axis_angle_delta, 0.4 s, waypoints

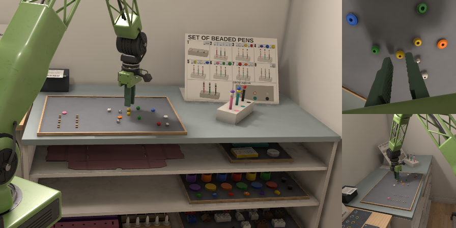R 787 24 34, 0 0 -100, -100 -9 0, 24. Base. Camera -543 -702 579, 86 36 -35, 41 -91 8

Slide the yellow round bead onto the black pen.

position: -0.2 0.0 -2.7; rotation: 0.36 0.93 0.02 0.1
base: 0.0 0.0 0.0
